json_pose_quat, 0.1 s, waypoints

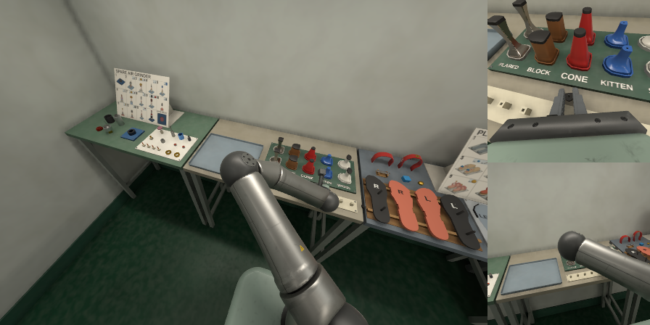R 560 52 14, 74 23 -63, 30 -96 0, 14. Base. Camera 7 176 707, 63 22 -75, 33 -94 0
{"arm": {"position": [0.560, 0.052, 0.014], "rotation": [0.065, -0.893, -0.135, -0.425], "gripper": 0.014}, "base": [0.000, 0.000, 0.000]}

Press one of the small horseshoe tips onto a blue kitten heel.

{"arm": {"position": [0.560, 0.052, 0.016], "rotation": [0.067, -0.894, -0.133, -0.422], "gripper": 0.000}, "base": [0.000, -0.001, 0.000]}
